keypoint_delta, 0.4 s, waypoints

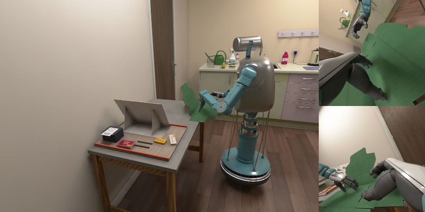R 528 704 1944, -55 22 -80, -82 -33 47, 54, tips 15 13 124, 21 81 125, 4 82 125. L 366 749 1771, -28 95 13, -37 1 -93, 91, tips 15 6 124, 21 -100 125, 4 -99 125. Base. Camera 771, -2 37 93, 100 6 0

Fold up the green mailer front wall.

R551522458459503516479462525t500500500i500500500m500500500 L501520500t500500500i500501500m500500500 B500500500
